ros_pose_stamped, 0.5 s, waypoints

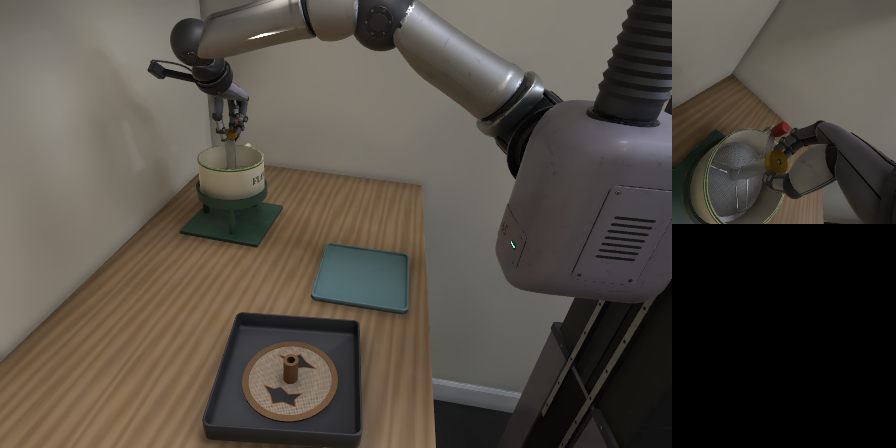R 587 -308 1063, 0 0 -100, -28 -96 0, 24, tips 13 20 104, 20 57 105, 5 56 105, -8 36 47. Base. Camera 329 475 1359, 4 -85 -52, -99 -9 7
pose: {position: {x: 0.5868, y: -0.3080, z: 1.0628}, orientation: {x: -0.990, y: 0.142, z: 0.000, w: 0.000}}
gripper: {position: 0.0239}
thumb: {thumb_x: 0.0127, thumb_y: 0.0201, thumb_z: 0.1040}
index: {index_x: 0.0199, index_y: 0.0569, index_z: 0.1053}
middle: {middle_x: 0.0053, middle_y: 0.0564, middle_z: 0.1051}
ring: {ring_x: -0.0083, ring_y: 0.0364, ring_z: 0.0466}
base: {forward: 0.0000, left: 0.0000, turn_left: 0.000}

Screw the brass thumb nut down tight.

pose: {position: {x: 0.5877, y: -0.3088, z: 1.0628}, orientation: {x: -0.999, y: -0.032, z: 0.002, w: 0.001}}
gripper: {position: 0.0322}
thumb: {thumb_x: 0.0126, thumb_y: 0.0168, thumb_z: 0.1042}
index: {index_x: 0.0203, index_y: 0.0614, index_z: 0.1056}
middle: {middle_x: 0.0053, middle_y: 0.0601, middle_z: 0.1052}
ring: {ring_x: -0.0082, ring_y: 0.0357, ring_z: 0.0472}
